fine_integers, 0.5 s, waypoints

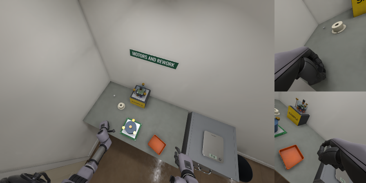R 240 -249 243, 1 0 -100, 100 1 1, 0, tips 32 78 94, 26 110 121, 5 41 64, -11 37 59, -27 36 54. L 303 349 21, 0 0 -100, -77 -64 0, 15, tips 15 -31 124, 22 -60 125, 5 -61 125, -12 -43 55, -28 -40 51. Base. Camera 223 21 1019, 47 15 -87, 31 -95 0
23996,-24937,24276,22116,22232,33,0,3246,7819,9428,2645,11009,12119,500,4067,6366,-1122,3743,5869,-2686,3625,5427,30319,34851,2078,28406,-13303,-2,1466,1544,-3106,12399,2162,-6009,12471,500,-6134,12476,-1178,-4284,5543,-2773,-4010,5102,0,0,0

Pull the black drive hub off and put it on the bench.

23111,-24978,24633,22112,22217,-17,0,3241,7814,9425,2652,11000,12085,500,4013,6408,-1109,3790,5840,-2659,3633,5419,30357,34894,1546,28437,-13282,7,0,1695,-4722,11888,2112,-5211,12186,500,-5339,12121,-1163,-4247,5576,-2752,-4017,5095,53,3,2
